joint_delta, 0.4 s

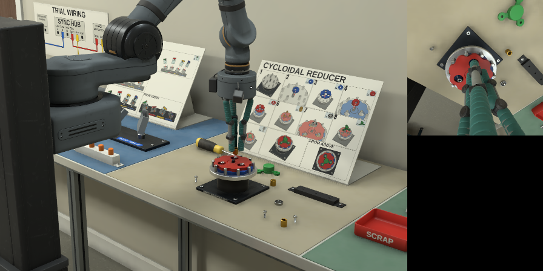R joints 16 -7 38 126 -5 18 -100, 512 -93 114, 1 0 -100, 100 -8 1, 13. Torso joints 891. Base. Camera -650 -1079 655, 69 65 -32, 69 -72 1

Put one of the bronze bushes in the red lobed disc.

R499501520499505477506495
